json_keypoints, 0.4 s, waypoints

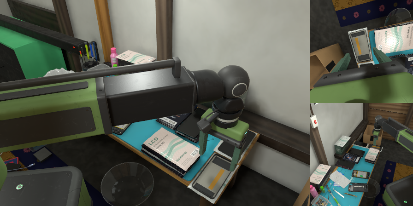R 138 -669 85, 0 0 -100, 70 72 0, 84. Camera -300 -461 635, 79 -6 -61, -10 -99 -3
{"arm": {"points": [137.4, -668.3, 205.4, 101.2, -706.0, 85.4, 174.0, -631.1, 85.4]}}

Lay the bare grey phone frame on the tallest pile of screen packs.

{"arm": {"points": [137.1, -668.3, 136.3, 101.1, -706.1, 16.2, 173.8, -631.0, 16.3]}}
